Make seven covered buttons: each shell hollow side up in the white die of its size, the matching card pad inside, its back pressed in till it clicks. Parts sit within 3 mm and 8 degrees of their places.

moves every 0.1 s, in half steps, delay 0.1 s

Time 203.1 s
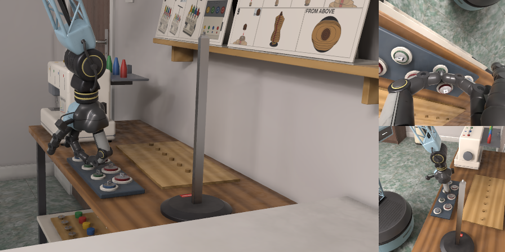C512 R439596577500598520419488557002t500485658i530615664m500510660r470616664e399429519

Rt500499500m500502500
Rt500498500m500502500
Rt500496500i500501499m500505500r500501499
Ri500505496m500505500r500505496
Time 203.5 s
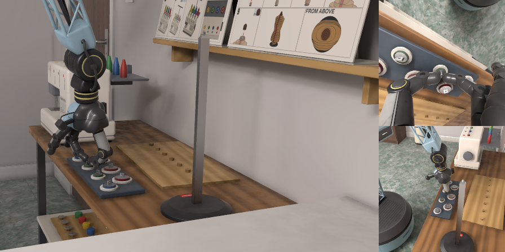C512 R439596577500598520419488557007t500483658i530615664m500513660r470616664e399429519

Ri500507495r500507495
Ri500507495r500506495
Rr500504497
R500498500i500503498
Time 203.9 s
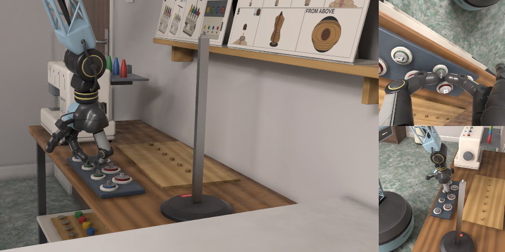C512 R439596577500598520419488557013t500481658i530623658m500517660r470624657e399429519

hold
R500496500
R500494500
R500490500
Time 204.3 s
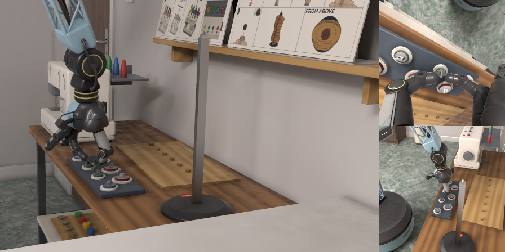C512 R439595577500598520419488557013t500481658i530625657m500517660r470624657e399429519

R500488500
R500486500
R497488503
R496492510
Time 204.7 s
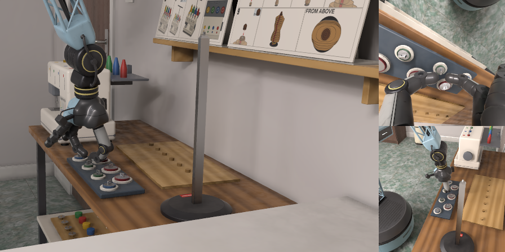C512 R439592577500598520419488557013t500481658i530625657m500517660r470624657e398427518

R495498512
hold
hold
hold
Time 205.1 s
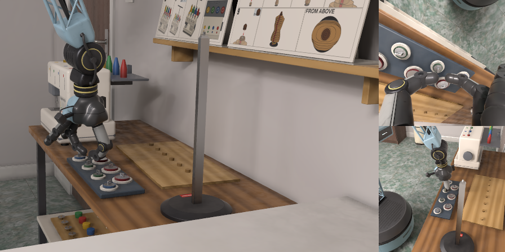C512 R438592579500598520419488557013t500481658i530625657m500517660r470624657e397427519

Rt500503500m500496499
Rt500505500m500495499
Rm500495500
Rt500504500m500495500
Rt500504500m500495500
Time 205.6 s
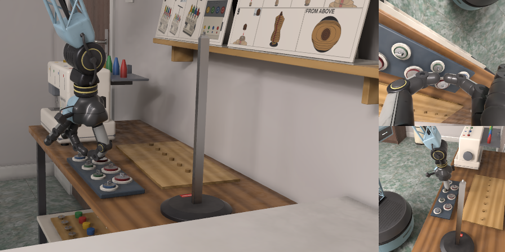C512 R438592579500598520419488557004t500485658i530625657m500512660r470624657e397427519

Rt500504500m500495500
Rt500504500
Rt500500499m500499500
Rt500501499i500498502m500496498r500498501
Rt500502499i500495504r500496504
Rt500502499i500494505r500495504
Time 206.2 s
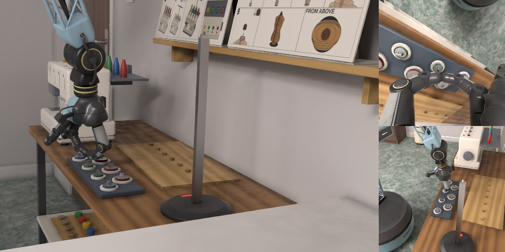C512 R438592579500598520419488557000t500488658i530622659m500508660r470622659e397427519

R500502500r500492506
R500506500i500494505
R500508500i500494504r500494505
R500510500i500496503r500495503
